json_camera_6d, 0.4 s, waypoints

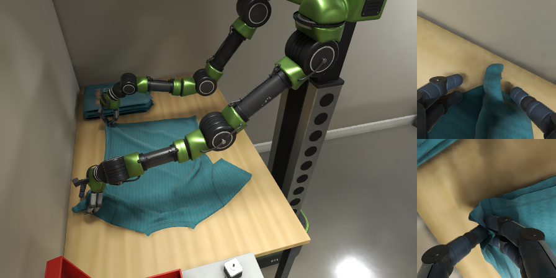R -481 -81 1409, -27 80 53, 96 23 15, 0, tips 0 -5 144, 12 5 147, -12 4 145. L -441 227 1057, -49 78 39, -57 -63 53, 60, tips 0 39 145, 12 -38 146, -12 -38 146. Base. Camera 1716, 1 -77 -64
{"right": {"position": [-0.481, -0.081, 1.409], "rotation": [0.000, -0.554, 0.833, 0.962, 0.227, 0.151], "gripper": 0.000, "thumb": [0.000, -0.005, 0.144], "index": [0.012, 0.005, 0.147], "middle": [-0.012, 0.004, 0.145]}, "left": {"position": [-0.441, 0.227, 1.057], "rotation": [-0.657, -0.036, -0.753, -0.570, -0.630, 0.527], "gripper": 0.060, "thumb": [0.000, 0.039, 0.145], "index": [0.012, -0.038, 0.146], "middle": [-0.012, -0.038, 0.146]}, "base": [0.000, 0.000, 0.000]}

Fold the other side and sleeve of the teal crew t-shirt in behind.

{"right": {"position": [-0.481, -0.081, 1.409], "rotation": [0.000, -0.554, 0.833, 0.961, 0.229, 0.153], "gripper": 0.000, "thumb": [0.000, 0.024, 0.124], "index": [0.012, -0.023, 0.130], "middle": [-0.012, -0.020, 0.132]}, "left": {"position": [-0.430, 0.207, 1.041], "rotation": [-0.655, 0.029, -0.755, -0.607, -0.616, 0.503], "gripper": 0.060, "thumb": [0.000, 0.040, 0.145], "index": [0.012, -0.038, 0.146], "middle": [-0.012, -0.038, 0.146]}, "base": [0.000, 0.000, 0.000]}
